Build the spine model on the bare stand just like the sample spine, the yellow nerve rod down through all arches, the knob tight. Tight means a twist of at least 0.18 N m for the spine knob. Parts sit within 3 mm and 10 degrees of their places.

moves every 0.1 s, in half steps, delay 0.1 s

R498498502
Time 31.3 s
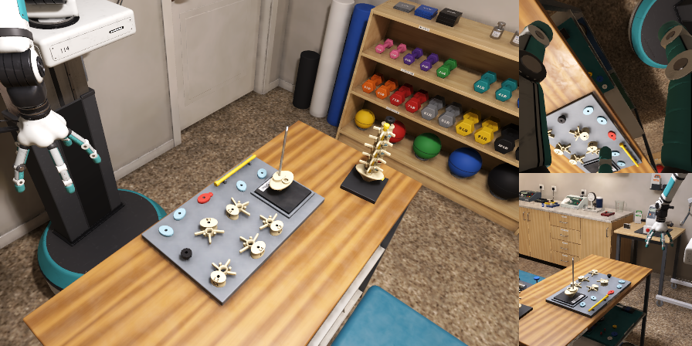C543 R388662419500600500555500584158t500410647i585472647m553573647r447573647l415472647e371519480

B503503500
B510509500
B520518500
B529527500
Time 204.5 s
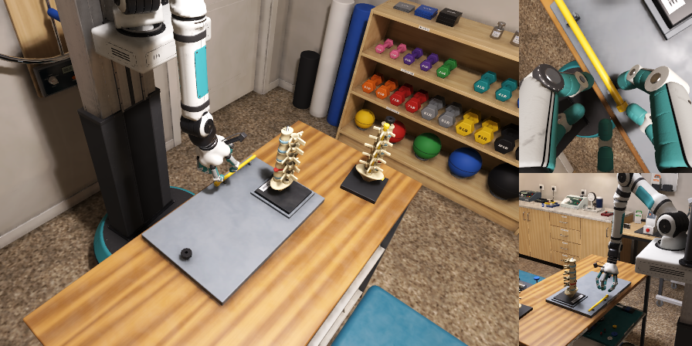C543 R483709478526591533442542430052t500466647i532490647m520527647r480527647l468490647e457551473

hold
hold
hold
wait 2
R500498504
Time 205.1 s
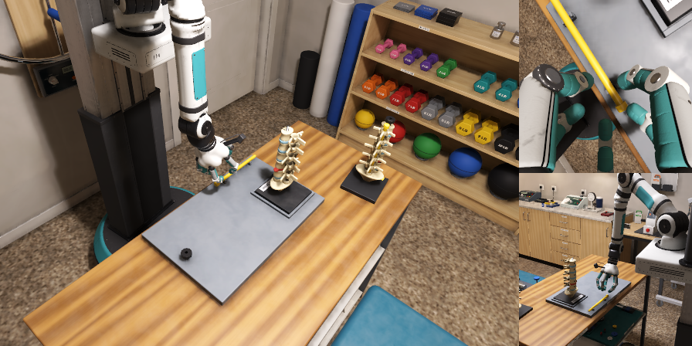C543 R483709478527591532442542430052t500466647i532490647m520527647r480527647l468490647e457552472

hold
hold
hold
R498518498
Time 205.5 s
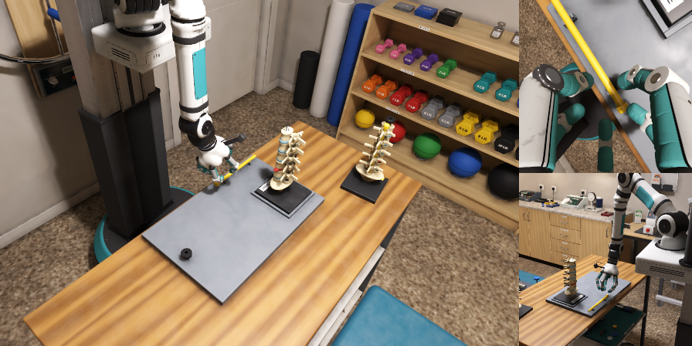C543 R483709478527591532442542430052t500466647i532490647m520527647r480527647l468490647e457552473

R498536498500498500500
R498544500
R498538498
R496528500
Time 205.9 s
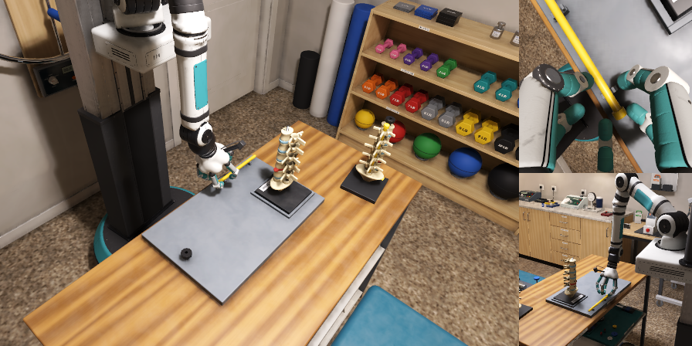C543 R483717478527591533443542430052t500466647i532490647m520527647r480527647l468490647e459558470

R498518500
hold
hold
hold
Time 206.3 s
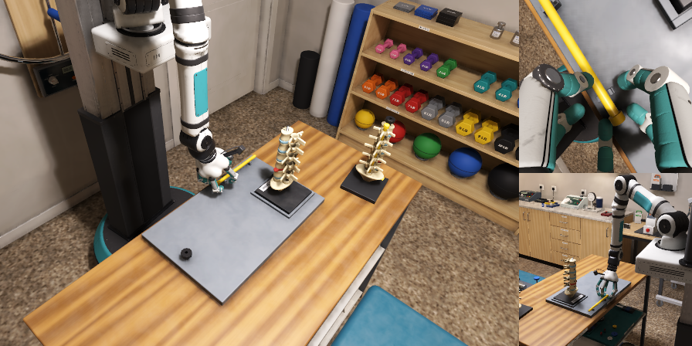C543 R483720477527591533443542430052t500466647i532490647m520527647r480527647l468490647e460562468

Rt500504500i496501500m497497500r502497500l503501500
Rt500507500i493502500m495494500r504494500l507502500
Rt500510500i490503500m493491500r506492500l510503500
Rt500511500i489503500m493491500r507491500l511504500
Rt500503499i495502498m497496498r503496498l504502498
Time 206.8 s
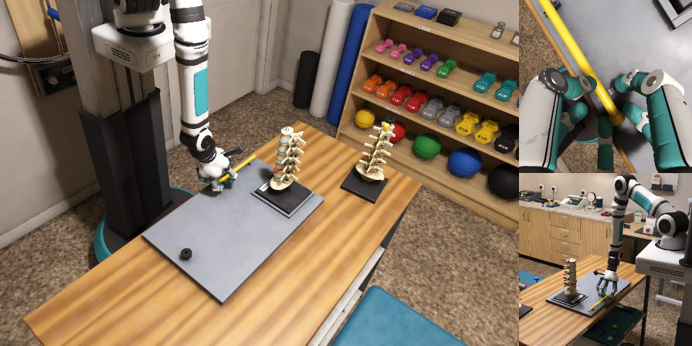C543 R483720477527591533443542430040t500472647i527491647m516523647r483523647l473491647e460562468

Rt500501498i496501497m497496496r504496497l503501497
hold
hold
hold
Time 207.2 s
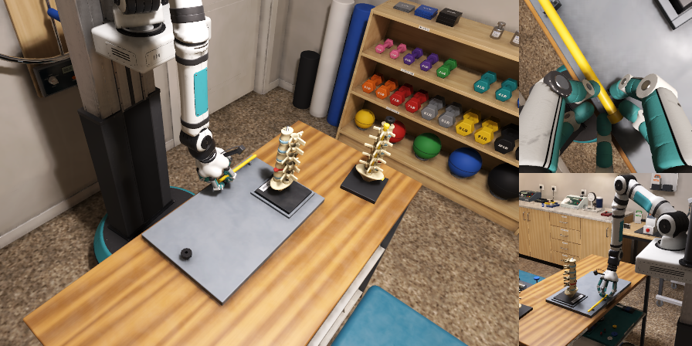C543 R483720477527591533443542430030t500477645i520493645m515517645r485518646l480493644e460562468

hold
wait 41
R498500500
R496500498
R496498498
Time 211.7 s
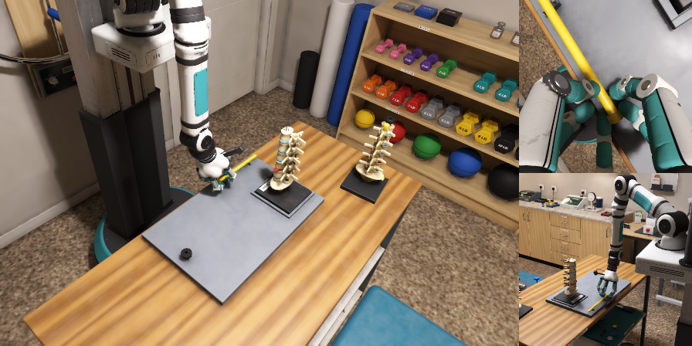C543 R483720477527591533443542430030t500477645i520493644m515517645r485517646l480493644e460562468

hold
R496498498
R496494498
R498488500
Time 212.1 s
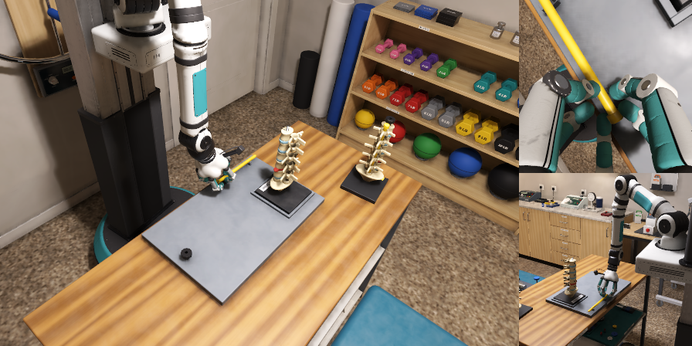C543 R483720477527591533443542430030t500477645i520493644m515517645r485517646l480493644e459562468

R500478502
R503462506
R505442511
R510422515
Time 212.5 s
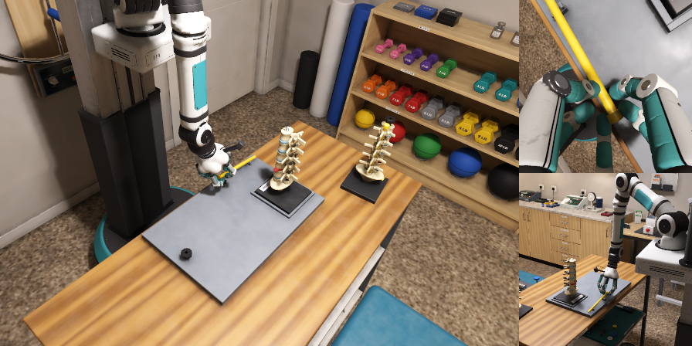C543 R483714477527591532442542430030t500477645i520493644m515517645r485517646l480493644e458558469

R517412522498500502500
R524408532496500504500
R531412541494500505500
R536418548494498505500
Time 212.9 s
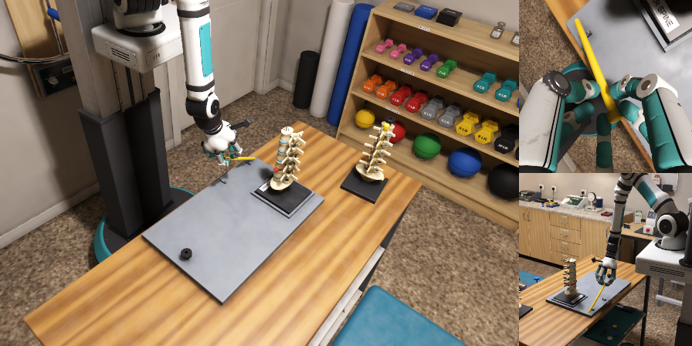C543 R487696483525592530442539429030t500477645i520493644m515517645r485517646l480493644e457542481

R540424554494498505500
R545430557494500505500
R549440563494500505500
R554450568494500505500
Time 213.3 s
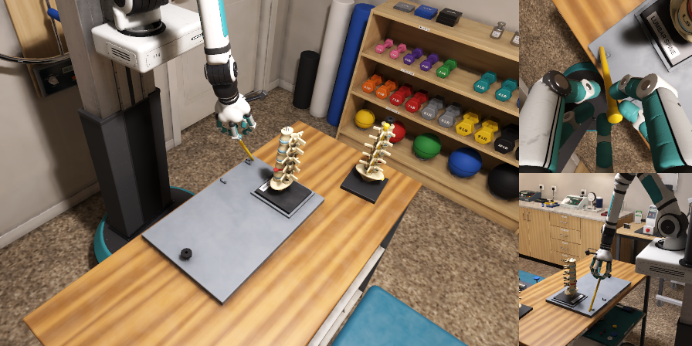C543 R497680494521594526440533427030t500477645i520493644m515517645r485517646l480493644e456527500

R552452567496500504500
R547446561498500502500
R533442545
R515444523500500500500
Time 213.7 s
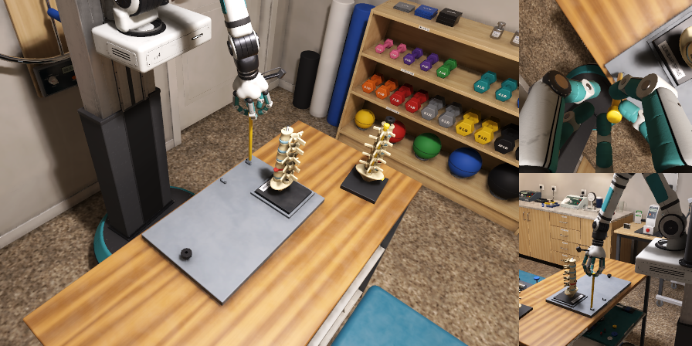C543 R508670508518596522440529426030t500477645i520493644m515517645r485517646l480493644e455521515

R503458506
R498478500
hold
Rm497500500
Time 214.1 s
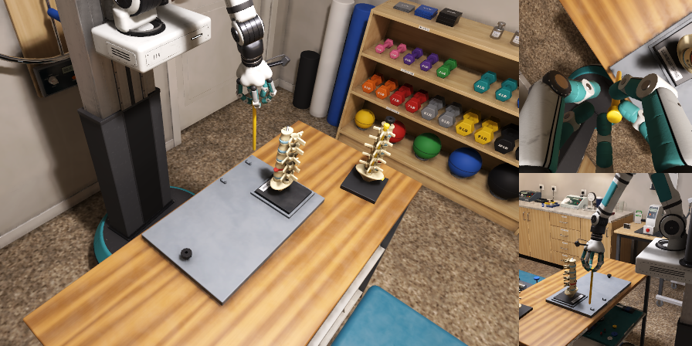C543 R509663509518596522440529426029t500477645i520493644m515517644r486517645l480493644e449517521

Rr502500499
hold
hold
R496498498t500501500i499500500m497499499r503499499l501500500
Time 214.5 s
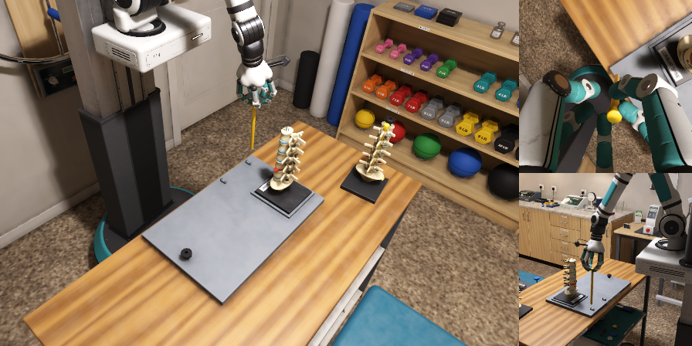C543 R509663509518596522440529426029t500477645i520493644m514517645r486517645l480493644e449517521

hold
hold
Rt500501500i499501500m498498499l501501500
Rt500501500r502499499
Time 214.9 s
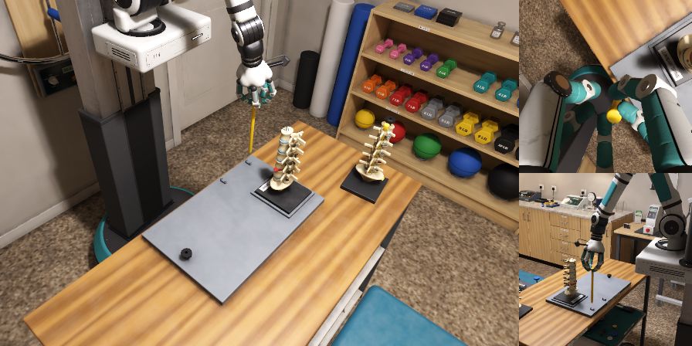C543 R509663509518596522440529426028t500478645i519493644m513517645r486517645l480493644e449517520

Rm497498499
R498498498t500501500i499500500r502498499l501500500
R500484496500492500500
R503464492498484500500r503499499
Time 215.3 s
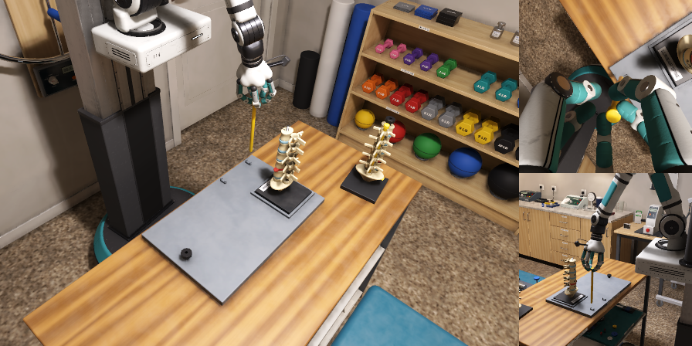C543 R509663509518596523440529425026t500479645i518494644m513515645r486516645l481494644e449517520

R507444487498474502500
R508430483496466502500
R512416479494460503500
R513404476494456503500r504499499
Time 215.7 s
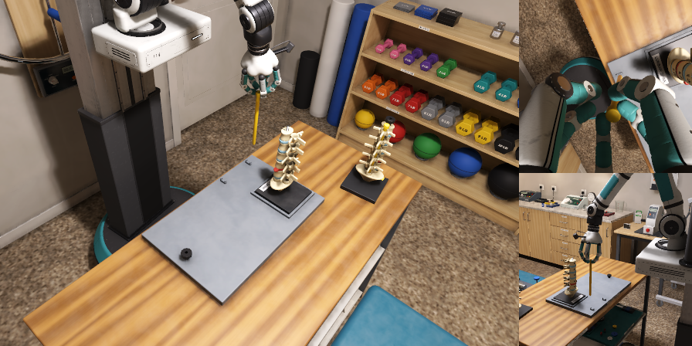C543 R511650506512596523457526414027t500479645i518494644m514515645r485516645l482494644e444515523

R513398476494452503500
R513398476494450503500
R515398474494450501500
R515398472494450501500
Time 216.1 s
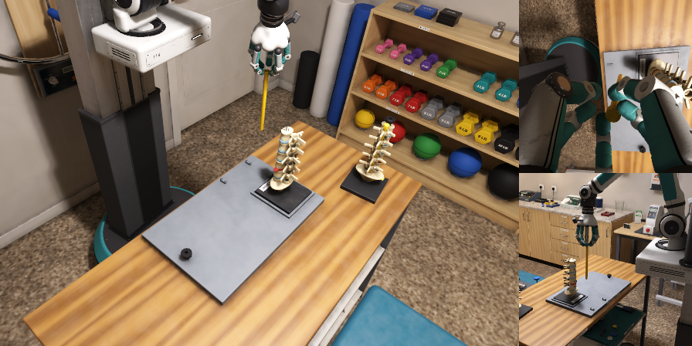C543 R514629501503598521489522403027t500479645i518494644m514515645r485516645l482494644e437512527

R515400472494450501500
R517404470494450501500
R518410466494450499500
R522416461494450499500
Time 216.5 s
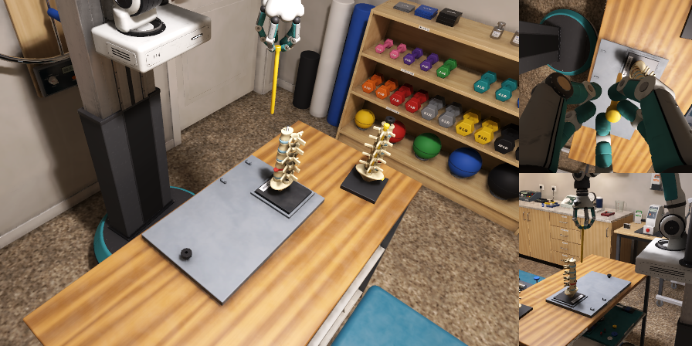C543 R518608495496599516525517405027t500479645i518494644m514515645r485516645l482494644e435511528

R525428455494450499500
R530442446494452497500
R537470437496454496500
R545500431496458496500
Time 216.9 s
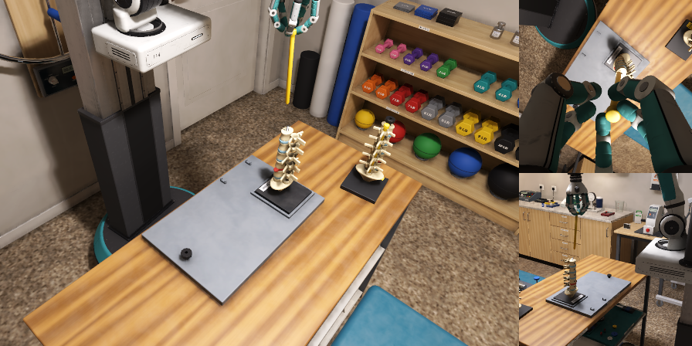C543 R524594485493599510558512420027t500479645i518494644m514515645r485516645l482494644e439513526

R545526433496466496500
R540540441498474496500
R526546461498482498500
R510546481498492498500
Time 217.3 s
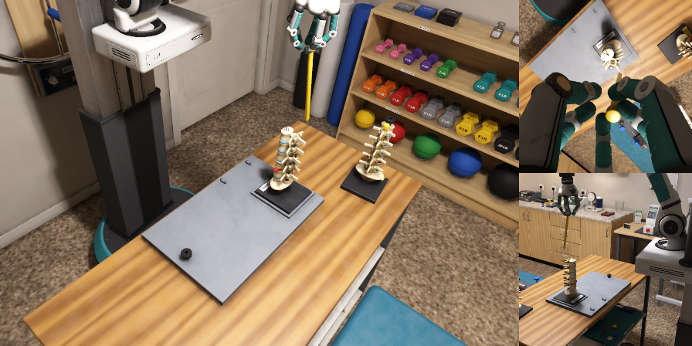C543 R534600471493600507576510435027t500479645i518494644m514515645r485516645l482494644e450518518

R499540494
R496530498
R496518498
hold
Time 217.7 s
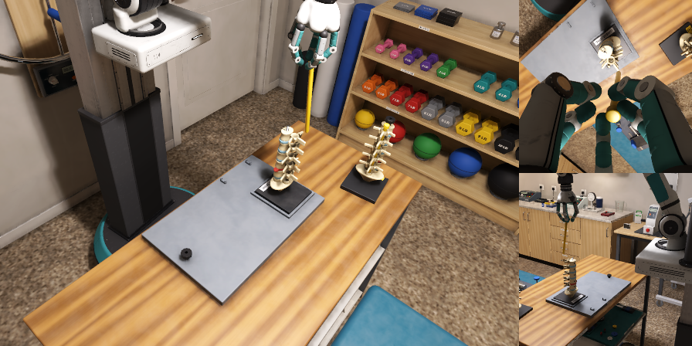C543 R535608470493600506577509437027t500479645i518494644m514515645r485516645l482494644e454520516

hold
hold
hold
hold
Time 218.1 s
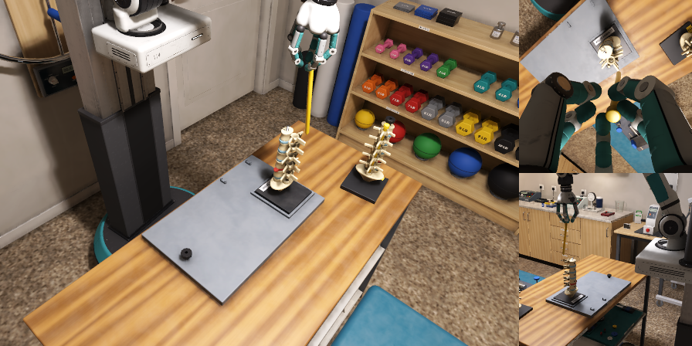C543 R535609470493600506577509437027t500479645i518494644m514515645r485516645l482494644e454520516

hold
hold
hold
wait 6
R492492503502498504500
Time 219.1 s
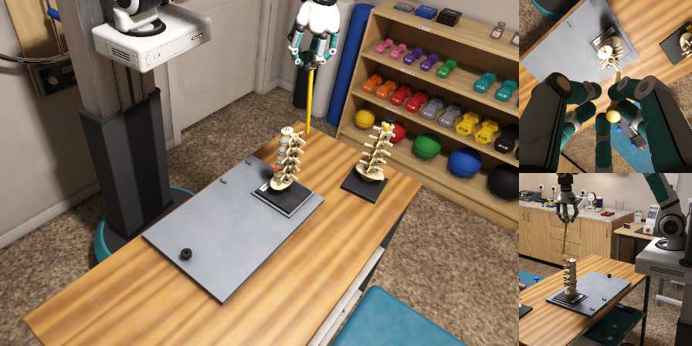C543 R535609470493600506577509437027t500479645i518494644m514515645r485516645l482494644e454520516

R487486506505498506500
R483484508507500507500
R483486508507500507500
R487498506
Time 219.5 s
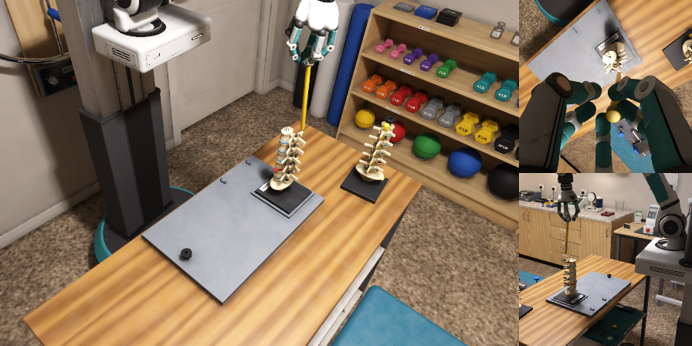C543 R532606471489599509577514438027t500479645i518494644m514515645r485516645l482494644e454520516

R490510501502500502500
R494510501
hold
hold
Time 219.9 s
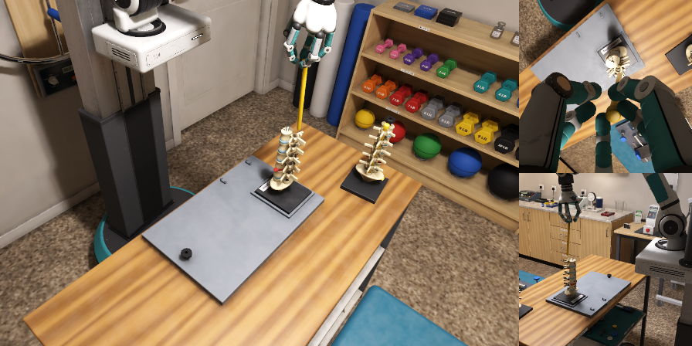C543 R531608472487599510577516438027t500479645i518494644m514515645r485516645l482494644e454520515

hold
hold
hold
R496498498
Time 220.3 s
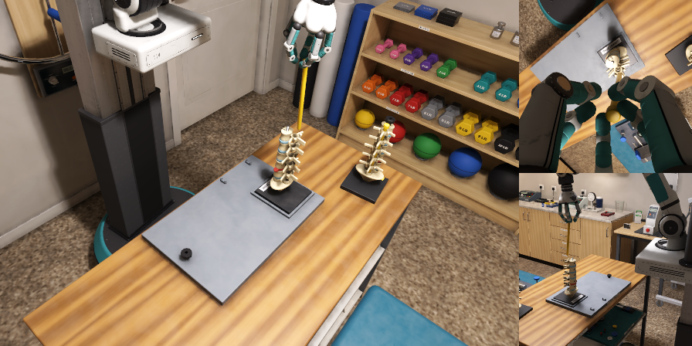C543 R531608472487599510577516438027t500479645i518494644m514515645r485516645l482494644e454520515

hold
hold
hold
R492504501
R488510503
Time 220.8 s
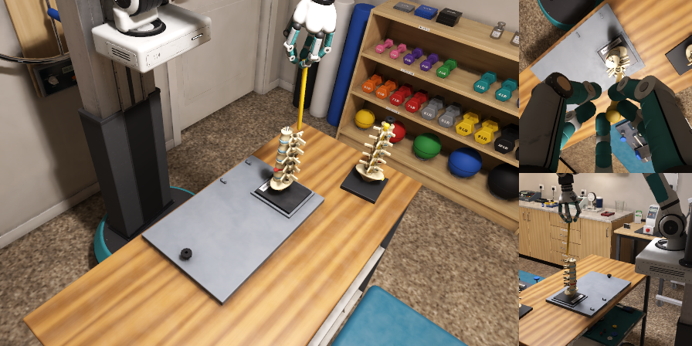C543 R531608472487599510577516438027t500479645i518494644m514515645r485516645l482494644e454520515

R487512506
R489514505
R490514503
R492514501
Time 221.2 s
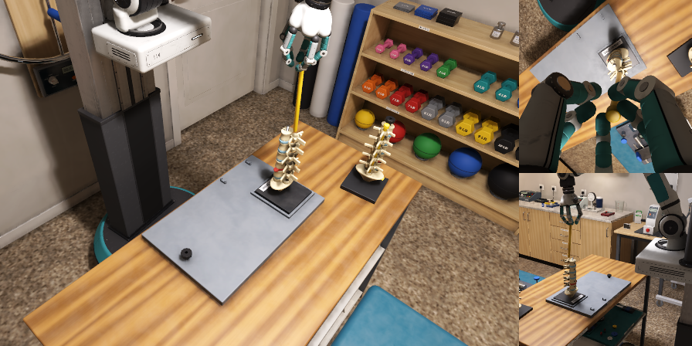C543 R529611473487599510577516438027t500479645i518494644m514515645r485516645l482494644e453520516

R496512500
R498512498
R498514498
R496512498
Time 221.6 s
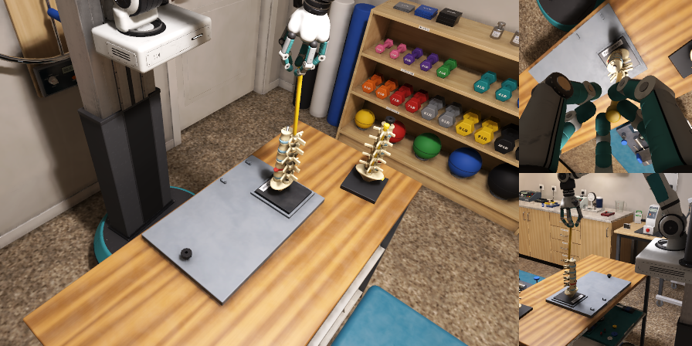C543 R529614473487599510577516438027t500479645i518494644m514515645r485516645l482494644e454520516

R496508500
hold
hold
hold
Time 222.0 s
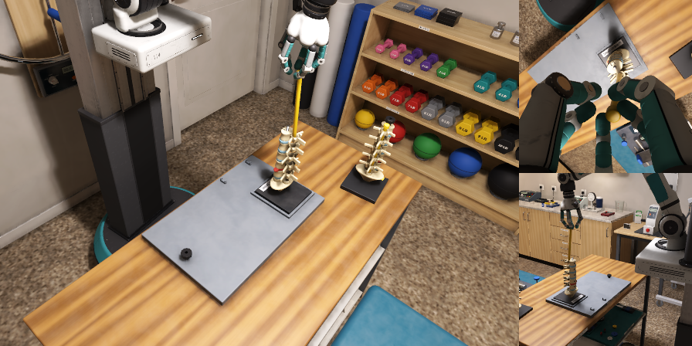C543 R529616473487599510577516438027t500479645i518494644m514515645r485516645l482494644e454520515

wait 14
R504506496
R509516493
R511524493
R511526495
R506532495500502502500
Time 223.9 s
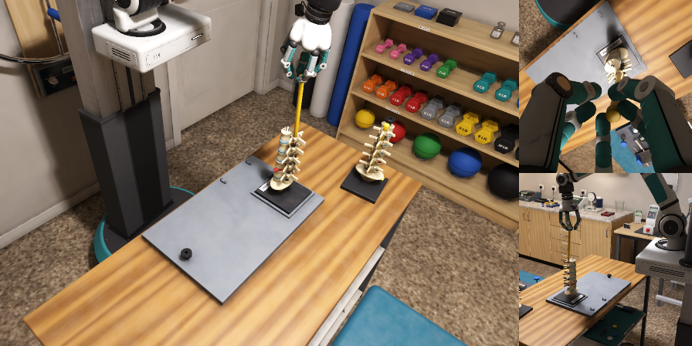C543 R531619472487599511577517438027t500479645i518494644m514515645r485516645l482494644e457522514

R502540498502504504500
R500548498502504504500
R498548498502504502500
R496548498504504504500
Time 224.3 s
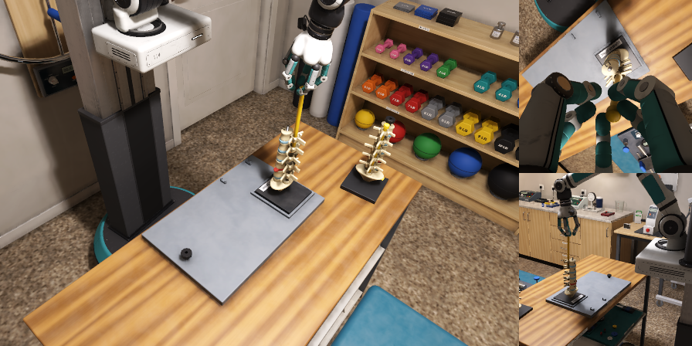C543 R533628471485598512575519437027t500479645i518494644m514515645r485516645l482494644e461526511

R496548500504504504500
R498548500504504504500
R498548500504504504500
R498544498505504506500
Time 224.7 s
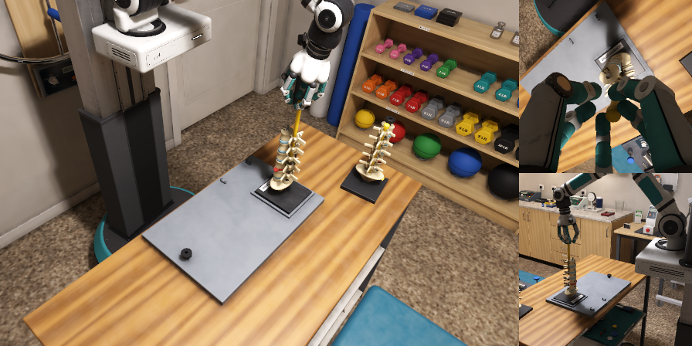C543 R533639472483597516572523435027t500479645i518494644m514515645r485516645l482494644e466530508

R498540498505506506500
R498538498507508507500
R498540500509508507500
R500538500509508507500
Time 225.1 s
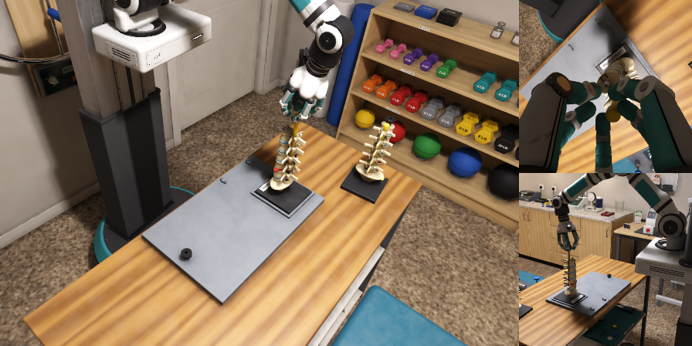C543 R533648472479596520568530433027t500479645i518494644m514515645r485516645l482494644e471536504

R498536498507506505500
R498528498504504504500
R496520500
R496516500
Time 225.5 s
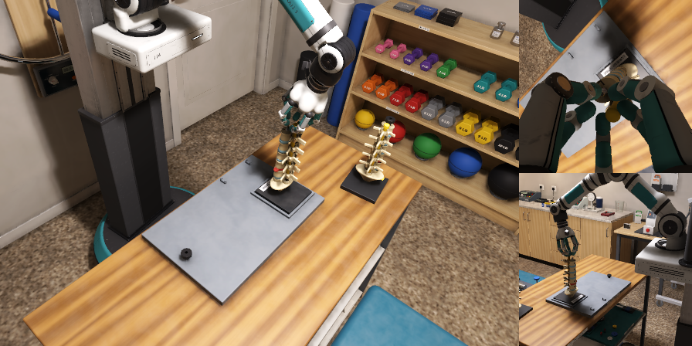C543 R533656472475593526564536432027t500479645i518494644m514515645r485516645l482494644e476542501

R496514500
R498508498
hold
hold
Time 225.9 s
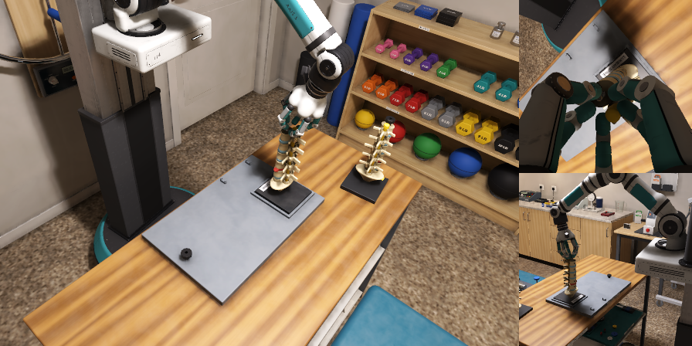C543 R533659472475593527563536432027t500479645i518494644m514515645r485516645l482494644e477544500

R496498500
hold
R496498500t500498500i502500500m497501499r503501499l498499500
R494496503t500489502i511497502m503509501r497509501l489497502
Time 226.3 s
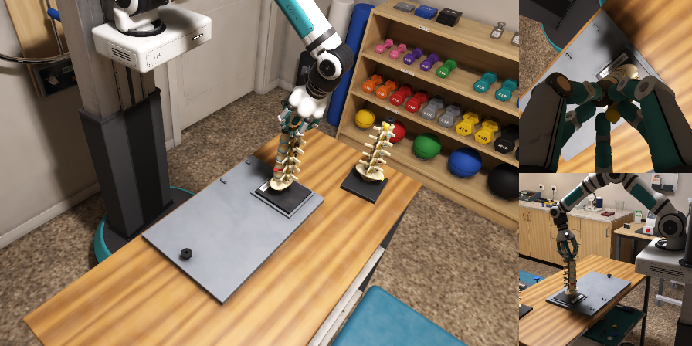C543 R533659472475593526563536432027t500479645i518494644m515515645r485516645l482494644e476544500

R492494505t500480502i521493503m509518502r491517502l480493503
R491492507t500479501i523493502m511519501r490518501l478493502
R489490509r491514501
R487488511r495507500
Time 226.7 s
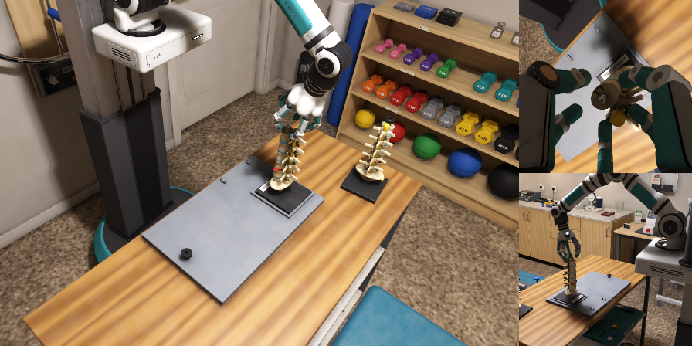C543 R532658473476593526564536432064t500459647i537488647m523532647r477532647l463488647e476542501

R487488510m502503500r498503500
R487490510i501499500
R491492507
hold
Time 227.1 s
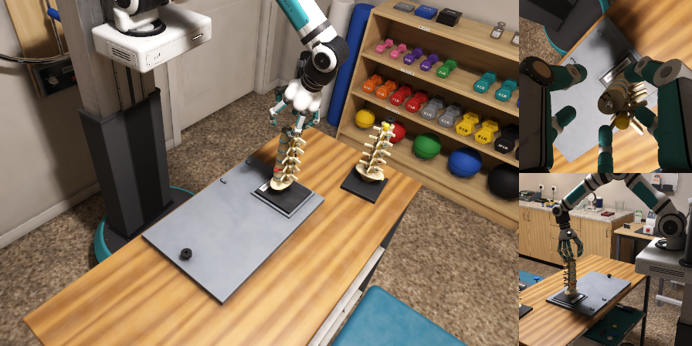C543 R530656475476593526564536432073t500455646i543486647m526536646r474536647l457486646e474540502

R496498500
hold
hold
R492472497500498500500
R485450490498494498500
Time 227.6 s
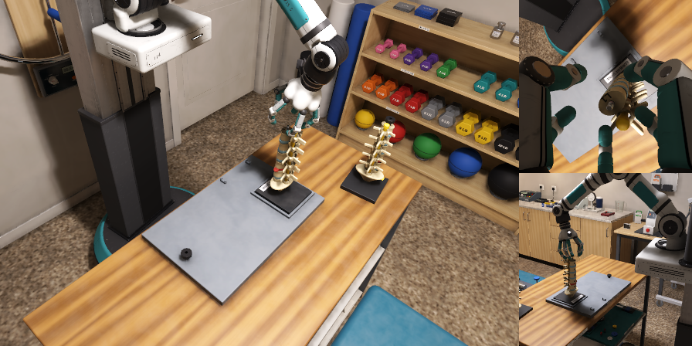C543 R530656475475593526564536432074t500455646i542486647m526536646r474536647l457486646e474539502

R462466462495478494500
R436502435495462492500t500501500i498501500m499499500r501499500l501501500
R424524418493454493500t500505500i495502500m497496500r503496500l505502500
R424528418493454491500t500508500i492503500m495493500r505493500l508503500
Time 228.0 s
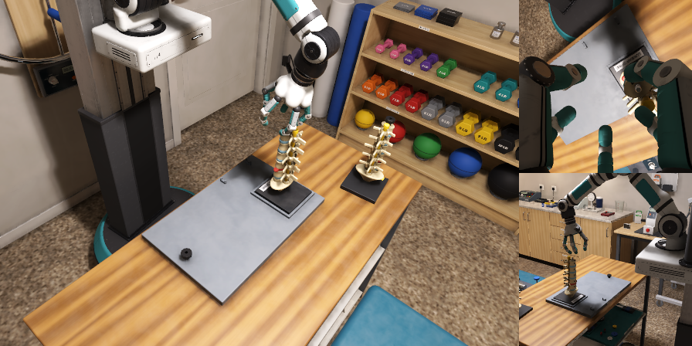C543 R520652466475595519577531444073t500456646i542486647m526536646r474536647l458486646e468534502

R427534422495454489500t500510500i490503500m494491500r507491500l510503500
R427538424495454491500t500510500i490503500m494491500r506491500l510503500
R429544423495454491500t500503500i495502499m497496499r503496499l505501499
R429550425495454489500i499500500m499500500r500499500l501500500
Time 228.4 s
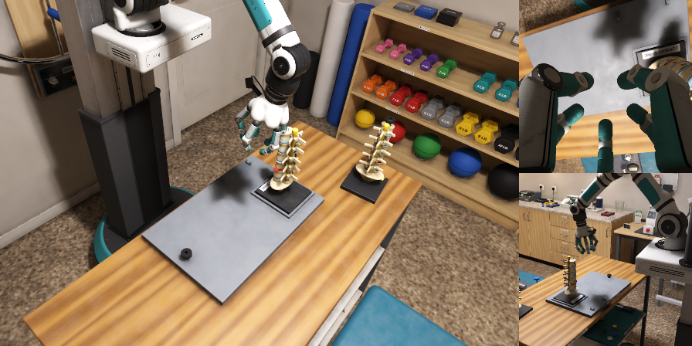C543 R505660448478597507593524473050t500467646i531490647m519526646r481527647l468490647e462533497

R431556427497456488500t500502500i498501500m499499500r501498500l502500500
R434558429499458490500t500502500i498501500m499498500r502498500l502501500
R436562433499458490500t500505499i494502498m497495498r504495498l506502498
R436566435499460490500t500501500i499500500m499499500r501499500l501501500
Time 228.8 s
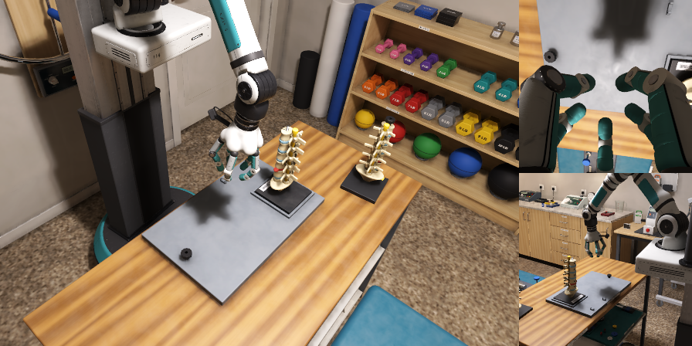C543 R491672433484599500599516504046t500469646i529491646m518525646r482525646l470490646e458536489

R439570436499460490500t500502499i497501499m499498499r502498499l502501499
R441572438501462490500t500503499i496501499m498497499r503496499l504501499
R443574440501464492500t500499500i501500500m501501500r500500501l499500500
R443576442501464492500t500502499i497501499m498498499r502497499l503501499
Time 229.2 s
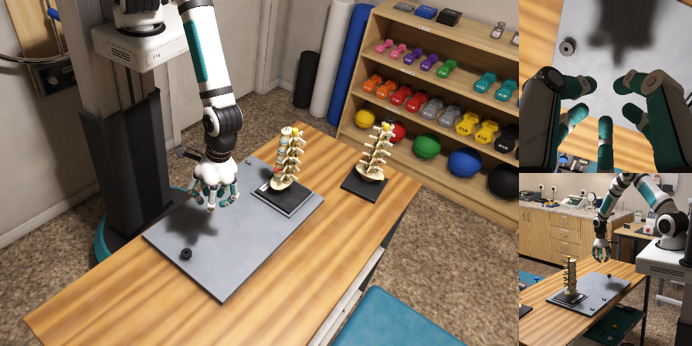C543 R479687419492600498594508532039t500472645i525492645m516522645r485521645l474492645e453544477

R443578444503464492500t500498501i503499501m501502501r498503501l497499501
R446578448503466492500t500499501
R452570453501470494500
R462554464501474494500i502499501m501501501l499500501
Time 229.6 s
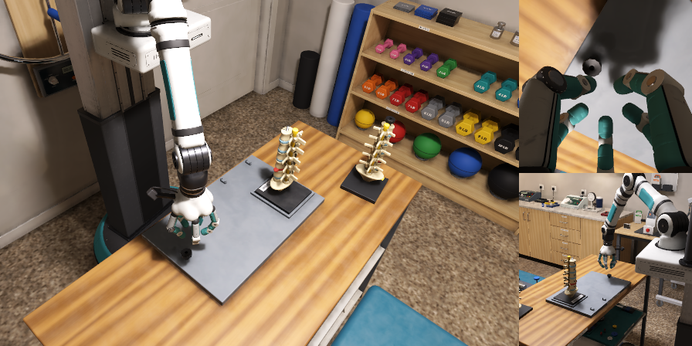C543 R468705407498600500583502555042t500470646i527491646m517523646r483523646l472491646e447557464

R478530480l500500501
hold
R500498502498498500500
hold
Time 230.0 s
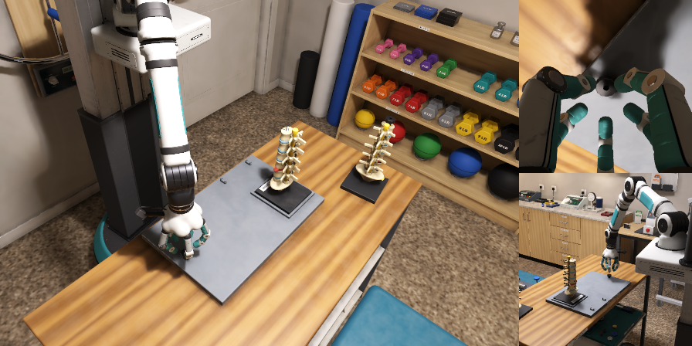C543 R464710403500600500578500562044t500470646i528491647m518524646r483524646l472491647e444565459

hold
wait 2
R500496504
hold
R500498504
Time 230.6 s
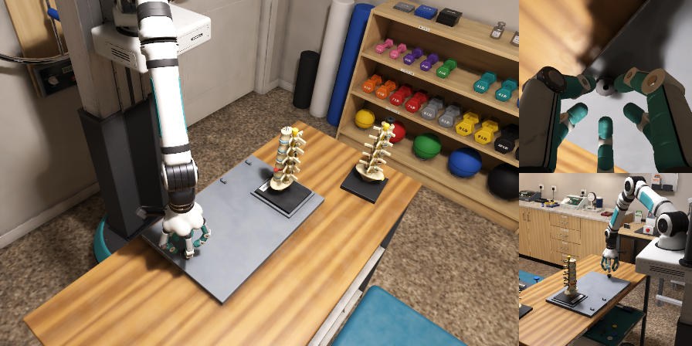C543 R464710403500600500578500563044t500470646i528491647m518524646r483524646l472491647e444565460

hold
hold
hold
R500516502
R500534500
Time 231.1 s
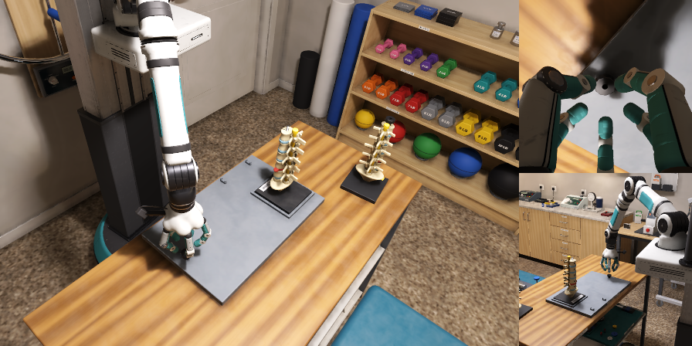C543 R464710404500600500578500563044t500470646i528491647m518524646r483524646l472491647e444565460

R498540502
R498534500
R498524502
R500516502t500501500i499501500m499499500r500499500l502500500
